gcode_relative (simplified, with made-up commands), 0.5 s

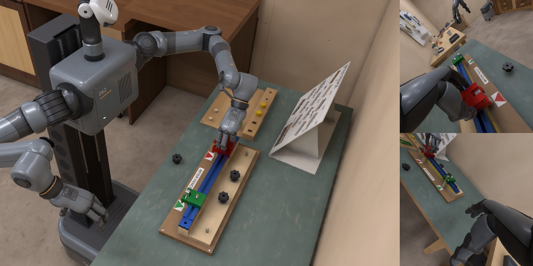R 339 -420 182, 0 0 -100, 91 42 0, 96, tips 17 -13 122, 29 106 123, 6 107 125, -18 107 121. L 512 126 113, 0 -1 -100, -10 99 -1, 45, tips 17 -14 123, 26 -76 125, 6 -76 124, -14 -43 56. Camera 907 -858 1179, -32 64 -70, 86 50 6

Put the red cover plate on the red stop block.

T1 G91 G1 X-0.2 Y-0.1 Z0.0
T2 G91 G1 X-0.2 Y-2.0 Z-2.7 A0.0 B-1.5 C0.0 S30.5
